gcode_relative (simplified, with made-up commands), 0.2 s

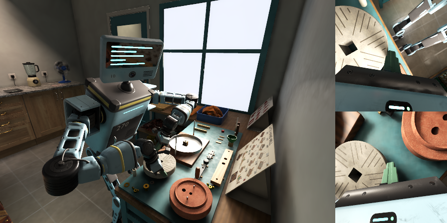R 458 -108 71, 31 35 -88, 74 -67 -1, 0. L 303 31 72, -30 -35 -88, -75 66 -1, 0. Base. Camera 794 -628 651, -49 80 -35, 85 53 1

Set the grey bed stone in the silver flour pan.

T1 G91 G1 X0.0 Y0.0 Z0.0 A0.1 B0.0 C0.1 S0.0
